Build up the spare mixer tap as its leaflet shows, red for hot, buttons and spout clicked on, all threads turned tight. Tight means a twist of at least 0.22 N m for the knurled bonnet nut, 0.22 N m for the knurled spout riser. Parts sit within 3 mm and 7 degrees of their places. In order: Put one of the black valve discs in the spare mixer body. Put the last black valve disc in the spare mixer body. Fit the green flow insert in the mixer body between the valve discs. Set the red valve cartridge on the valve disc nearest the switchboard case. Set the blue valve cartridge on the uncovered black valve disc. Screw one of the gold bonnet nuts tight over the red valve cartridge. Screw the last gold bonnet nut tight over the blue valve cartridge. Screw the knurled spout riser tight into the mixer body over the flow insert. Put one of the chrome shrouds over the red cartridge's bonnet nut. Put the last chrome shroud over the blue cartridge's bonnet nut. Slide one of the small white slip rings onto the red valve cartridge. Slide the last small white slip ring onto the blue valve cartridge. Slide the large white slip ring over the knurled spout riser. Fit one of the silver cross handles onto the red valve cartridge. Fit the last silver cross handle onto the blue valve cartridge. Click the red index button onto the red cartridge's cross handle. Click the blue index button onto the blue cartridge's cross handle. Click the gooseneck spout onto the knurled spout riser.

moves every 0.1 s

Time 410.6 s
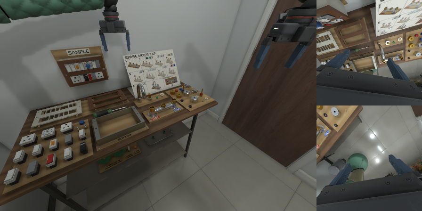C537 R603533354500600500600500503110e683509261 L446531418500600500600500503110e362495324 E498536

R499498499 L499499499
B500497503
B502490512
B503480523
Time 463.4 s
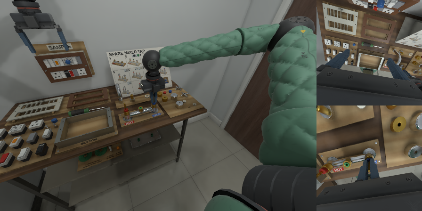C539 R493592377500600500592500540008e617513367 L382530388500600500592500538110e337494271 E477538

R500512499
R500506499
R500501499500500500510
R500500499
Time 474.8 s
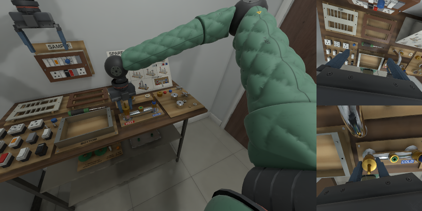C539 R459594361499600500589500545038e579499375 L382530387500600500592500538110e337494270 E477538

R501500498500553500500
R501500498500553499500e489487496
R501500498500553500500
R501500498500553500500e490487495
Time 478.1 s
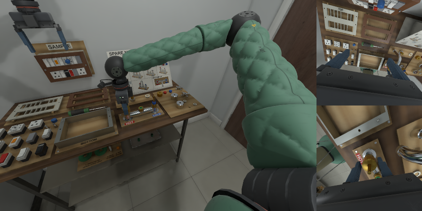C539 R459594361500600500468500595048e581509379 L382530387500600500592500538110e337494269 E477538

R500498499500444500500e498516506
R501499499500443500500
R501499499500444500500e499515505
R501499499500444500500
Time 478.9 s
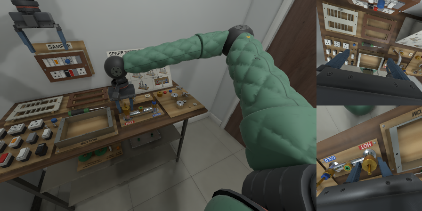C539 R459594361500600500407500462048e582519381 L382530387500600500592500538110e337494269 E477538

R500499499500445500500e498513504
R500499499500445500500e497512503
R500498499500444500500
R501498499500447500500e499513503
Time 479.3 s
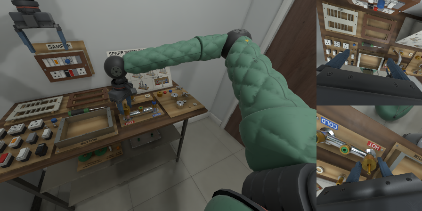C539 R459594361500600501463501407048e582523382 L382530387500600500592500538110e337494269 E477538

R501499499499466500500
R501498499500487500500
R500499499
R500499499500500500478
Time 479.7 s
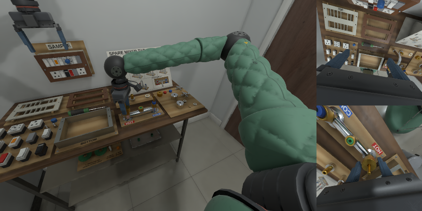C539 R459594360500600500493500400048e582525382 L382530387500600500592500538110e337494269 E477538

hold
hold
hold
R501498499500504500500
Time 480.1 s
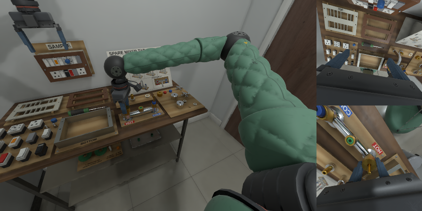C539 R459594361500600500493500400038e582525382 L382530387500600500592500538110e337494269 E477538

R501499499500523500500e498500501
R501499499500544500500e498495500
R501499499500556500500
R501499499501558500500e497493499
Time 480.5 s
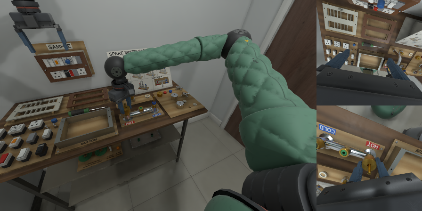C539 R459595361500600500435500424038e582523382 L382531387500600500592500538110e337494269 E477538

R501499498501557500500
R501499498501557500500e496492499
R501499498501556500500
R501499498501556500500e495490498
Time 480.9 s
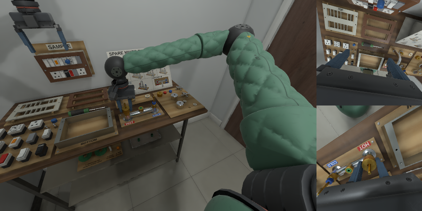C539 R459595361500600500400500495038e582519381 L382531387500600500592500538110e337494269 E477538

R501499498501557500500
R501499498501558500500e495491498
R501499498501557500500
R500499498501557500500e495491499
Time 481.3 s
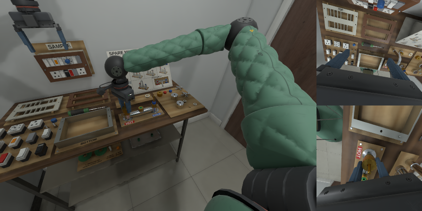C539 R459594361500600500429500571038e581513380 L382530387500600500592500538110e337494269 E477538

R500499498500556500500e493489498
R500499498500557500500
R500499499500557500500e494491498
R500499499500556500500
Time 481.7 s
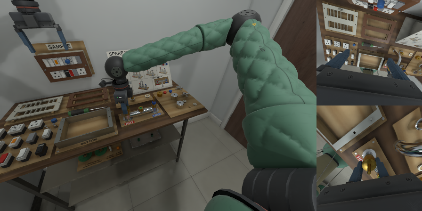C539 R459595361500600500504500600038e580508378 L382530387500600500592500538110e337494269 E477538

R500499499500557499500e492488497
R500499499500557499500
R500499499500557500500e492487496
R500499499500557500500
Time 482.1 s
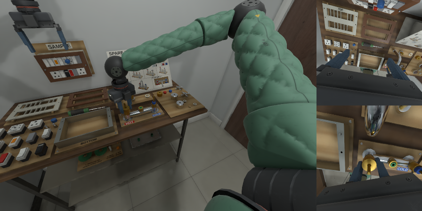C539 R459594361500600500576500565038e579502376 L382530387500600500592500538110e337494270 E477538

R500499499500557500500e491487496
R500499499500557500500
R500499499500558500500e490485495
R500499499500558500500
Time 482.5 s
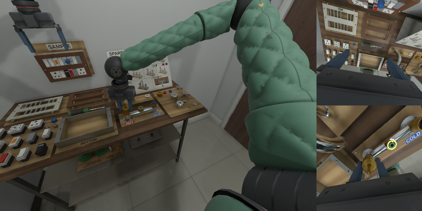C539 R459595361500600500599500487038e577494373 L382530387500600500592500538110e337494270 E477538

R501499499500556500500e489485494
R501499499500556500500
R501499499500557500500e487483493
R501499499500553500500
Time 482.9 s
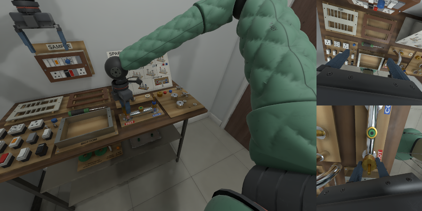C539 R459595361500600500558500419038e574486369 L382531387500600500592500538110e337494270 E477538

R501498499500534500500
hold
hold
hold
R501498499500500500510
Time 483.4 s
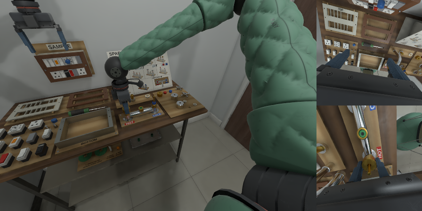C539 R459595361500600500540500409038e573483368 L382531387500600500592500538110e337494269 E477538

hold
hold
hold
R501499499500496500500
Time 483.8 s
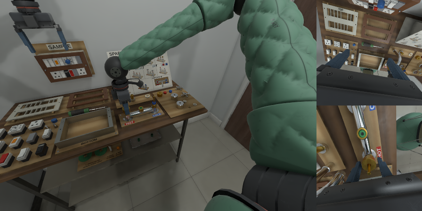C539 R459595361500600500541500409048e573483368 L382531387500600500592500538110e337494269 E477538

R501499499500477500500e499513507
R501499499500456500500
R501499500500445500500e504525513
R501499500500443500500
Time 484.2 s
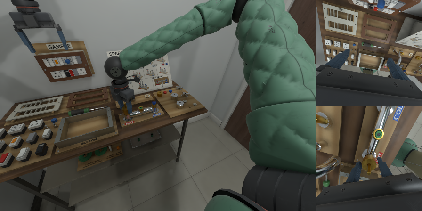C539 R459595361500600500587500450048e575489370 L382530387500600500592500538110e337494269 E477538

R501499499500443500500e503524512
R501499499500443500500
R500499499500444500500e502522510
R501499499500444500500
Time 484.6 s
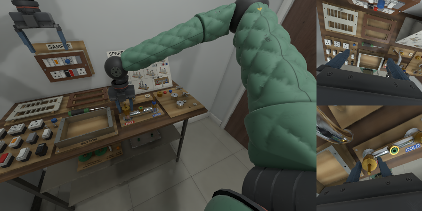C539 R459594361500600500595500530048e577497374 L382530387500600500592500538110e337494269 E477538

R501499499500444500500e501520509
R501499499500443500500
R501499499500443500500e500520508
R501499500500443500500e499517506
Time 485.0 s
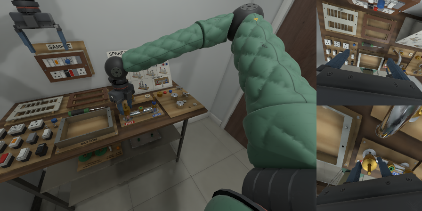C539 R459595361500600500543500590048e579504377 L382531387500600500592500538110e337494269 E477538

R500499500500443500500
R500498499500443500500e499518507
R501499499500444500500
R501499499500444500500e499517506
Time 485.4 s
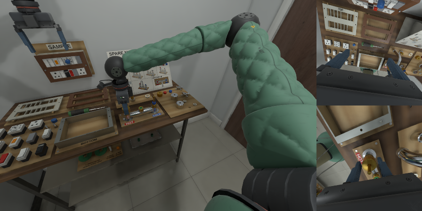C539 R459595361500600500462500593048e581510379 L382530387500600500592500538110e337494269 E477538

R501499499500444500500
R501498499500444500500e499515505
R501499499500443500500
R500499499500443500500e498515505
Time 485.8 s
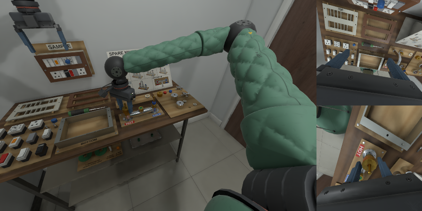C539 R459595361500600500406500535048e581515380 L382530387500600500592500538110e337494269 E477538

R501499499500443500500e498513504
R500499499500443500500
R501499499500443500500e498514504
R501499499500442500500
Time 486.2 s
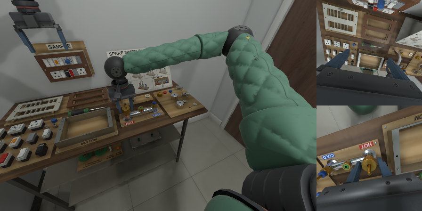C539 R459594361500600500410500455048e582520381 L382530387500600500592500538110e337494269 E477538

R501498499500443500500e499514504
R500499499500443500500e498514504
R500498500500444501500e498510502
R501500499500446500500
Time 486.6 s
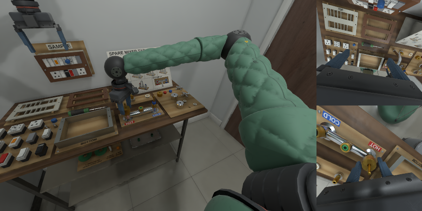C539 R459594361500600500472500404048e582523382 L382530387500600500592500538110e337494269 E477538

R501499499500466500500
hold
hold
R500499499500500500479
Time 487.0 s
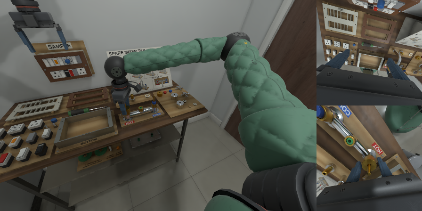C539 R459594361500600500492500400048e582525383 L382530387500600500592500538110e337494269 E477538

hold
hold
hold
R501498499500504500500
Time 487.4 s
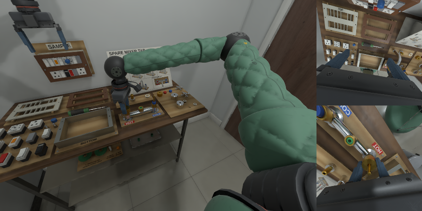C539 R459594361500600500492500400038e582525383 L382530387500600500592500538110e337494269 E477538

R501498499500523500500e497497500
R501498499500544500500
R501498499500555500500e496493499
R501498498500557500500
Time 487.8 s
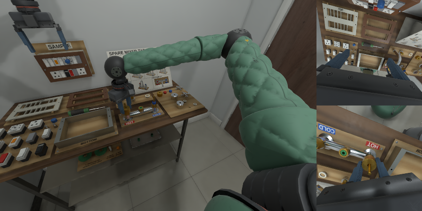C539 R459595361500600500436500423038e582522382 L382530387500600500592500538110e337494269 E477538

R501498498500557500500e496493499
R501498498500558500500
R501498498501557500500e496493499
R501498498501556500500
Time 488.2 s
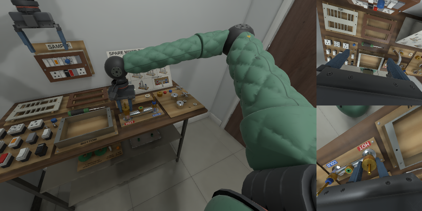C539 R459595361500600500400500495038e582518381 L382530387500600500592500538110e337494269 E477538

R501498498500558500500e496493499
R501498498500558500500e495489498
R500498498500556500500
R500498498500557500500e495493499
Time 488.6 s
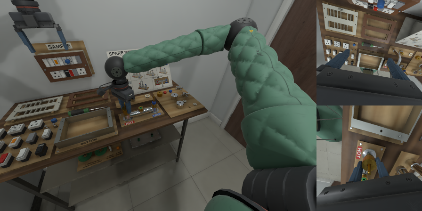C539 R459595361500600500430500571038e581514380 L382530387500600500592500538110e337494269 E477538

R500498498500557500500e494491498
R500498498500556500500
R500498498500556500500e494491498
R500498499500558500500
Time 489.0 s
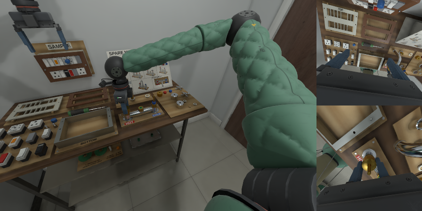C539 R459595361500600500505500600038e580509378 L382530387500600500592500538110e337494269 E477538

R500498499500558500500e493488497
R500498499500557500500
R500498499500556500500e492488497
R500498499500557500500
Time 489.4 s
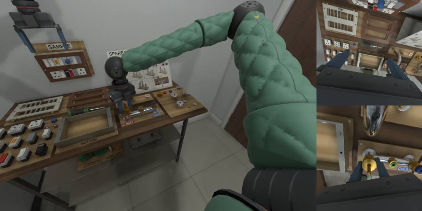C539 R459595361500600500577500564038e579503376 L382530387500600500592500538110e337494269 E477538

R500498499500556500500e491487496
R500498499500556500500
R500498499500557500500e491486495
R500498499500558500500
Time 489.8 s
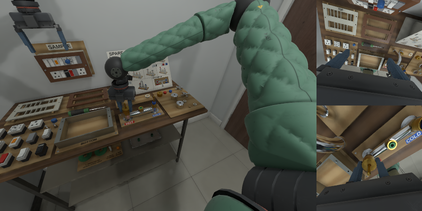C539 R459595361500600500599500487038e577495374 L382530387500600500592500538110e337494269 E477538

R501498499500557500500e489485494
R501498499500557500500
R501498499500557500500e489484493
R501498499500553500500
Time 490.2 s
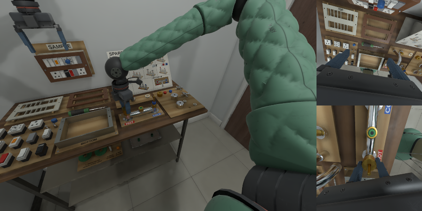C539 R459595361500600500558500419038e574488370 L382531387500600500592500538110e337494269 E477538

R501498499500535500500
hold
hold
hold
R501498499500500499510
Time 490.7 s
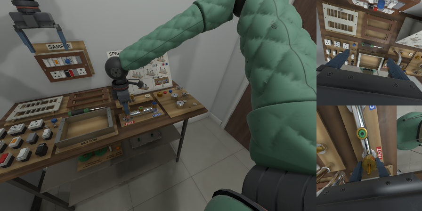C539 R459595361500600500540500408038e573485368 L382530387500600500592500538110e338494269 E477538

hold
R501498499500500500500
hold
hold
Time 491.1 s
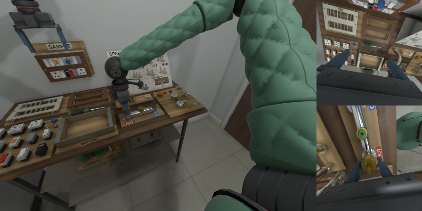C539 R459595361500600500540500408048e573484368 L382530387500600500592500538110e337494269 E477538

hold
R501499499500487500500e497506504
R501499499500466500500
R501499499500449500500
R501500500500445500500e504526513
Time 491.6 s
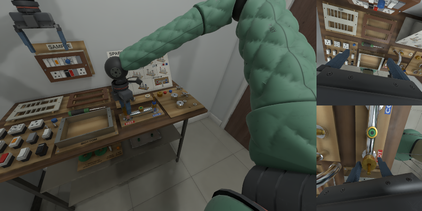C539 R459595361500600500574500433048e575489371 L382530387500600500592500538110e338494270 E477538

R501499500500443500500
R501498499500443500500e502522511
R501499499500443500500
R501499499500444500500e501520509
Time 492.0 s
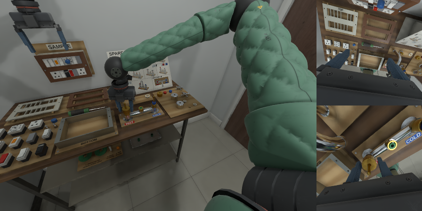C539 R459595361500600500600500509048e577497374 L382531387500600500592500538110e337494269 E477538

R501499499500443500500
R500498499500442500500e501520508
R501499499500444500500
R501499499500444500500e501520508
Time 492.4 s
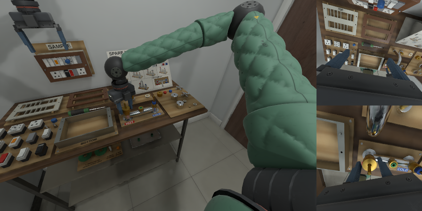C539 R459595361500600500561500579048e579504377 L382530387500600500592500538110e337494269 E477538

R501499499500443500500e499518507
R500499499500443500500
R500499499500443500500e499517506
R501499500500442500500
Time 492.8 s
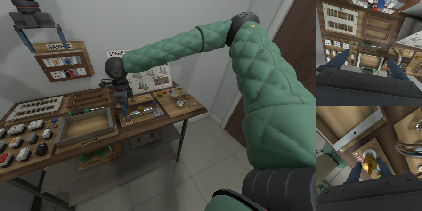C539 R459595360500600500482500598048e580510379 L382530387500600500592500538110e337494269 E477538

R501499500500443500500e499515505
R501499499500443500500
R501498499500443500500e498514505
R501499499500444500500
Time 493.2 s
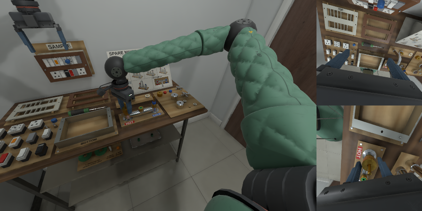C539 R459595361500600500416500554048e581515380 L382530387500600500592500538110e337494269 E477538

R501499499500443500500e498513504
R501499499500442500500
R500498499500444500500e498514504
R500499499500443500500
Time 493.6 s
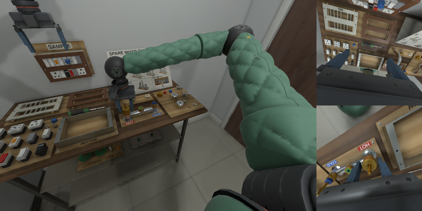C539 R459595361500600500403500474048e582519381 L382530387500600500592500538110e337494269 E477538

R500499499500443500500e498513504
R501499499500443500500
R501498499500443501500e500512503
R501499499500444500500
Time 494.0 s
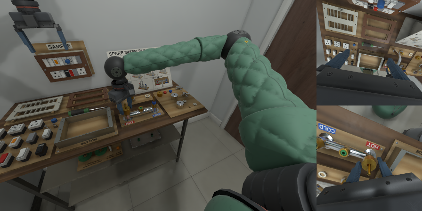C539 R459595360500600500454500411048e582524382 L382530387500600500592500538110e337494269 E477538

R500499499500455500500e499510503
R500499499500478500500
hold
hold
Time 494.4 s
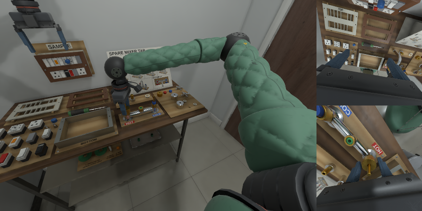C539 R459595361500600500493500400048e582525383 L382530387500600500592500538110e337494269 E477538

R501499499500500500479
hold
hold
hold
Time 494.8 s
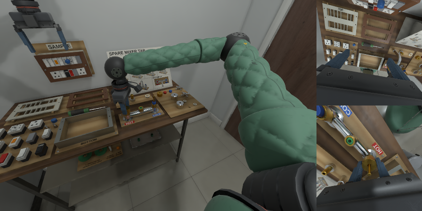C539 R459595361500600500493500400039e582525383 L382530387500600500592500538110e337494269 E477538

hold
hold
R500498499500513500500
R500498499500535500500e496497500
R500498499500551500500
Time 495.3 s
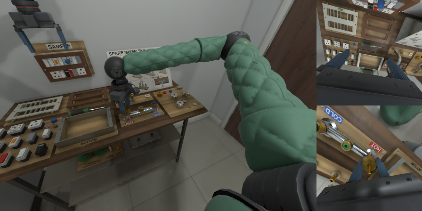C539 R459595361500600500462500408038e582524382 L382530387500600500592500538110e337494269 E477538

R500498499500555500500e497495500
R500498499500557500500e496492499
R500498499500557500500
R501498499501558500500e497494499
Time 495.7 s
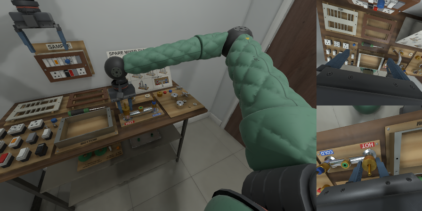C539 R459595361500600500406500466038e582520382 L382530387500600500592500538110e337494269 E477538

R501498499501557500500
R501498499501556500500e496492499
R501498499500556500500
R500498499500557500500e494490498
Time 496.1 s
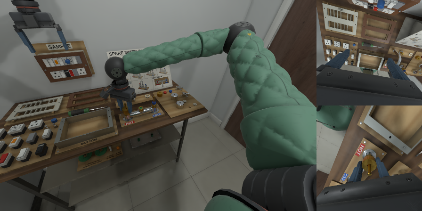C539 R459595361500600500411500545038e581517381 L382530387500600500592500538110e337494269 E477538

R501498499500558500500
R501498499501558500500e495491498
R501498499501556500500e495491498
R501498499501556500500
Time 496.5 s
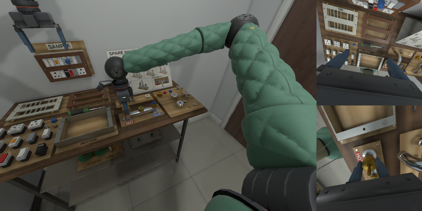C539 R459595361500600500473500596038e581511379 L382530387500600500592500538110e337494269 E477538

R501498499501557500500e494490498
R501498499501557500500
R501498499501558500500e493487497
R501498499501556500500
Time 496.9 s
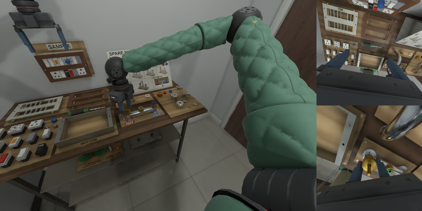C539 R459595361500600500553500585038e580506377 L382530387500600500592500538110e337494269 E477538

R501498499501557500500e492487496
R501498499501558500500
R501498499500557500500e490486495
R501498499500556499500
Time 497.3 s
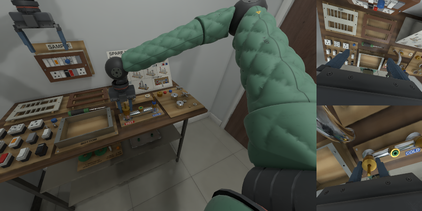C539 R459595361500600500598500518039e578499375 L382530387500600500592500538110e337494269 E477538

R501498498500556499500e489486496
R501498498500557499500
R501498498500558499500e488484494
R501498499500556499500
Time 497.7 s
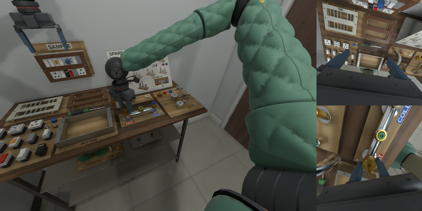C539 R459595361499600500580500440039e576492372 L382531387500600500592500538110e337494269 E477538

R501498498500557499500e487483493
R501498499500545500500
R500498499500523500500
hold
